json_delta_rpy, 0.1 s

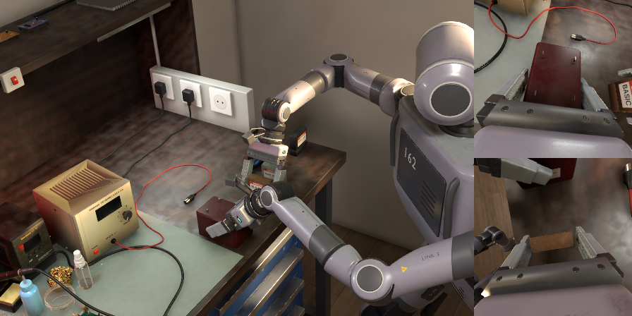R 450 -285 40, 32 34 -88, 72 -70 0, 86. L 566 -168 44, 54 -54 -64, -71 -71 0, 94. Camera 676 1004 1001, -11 -83 -55, -98 18 -8

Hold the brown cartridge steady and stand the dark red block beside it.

{"right": {"grip": 0.57}, "left": {"grip": 0.70}}
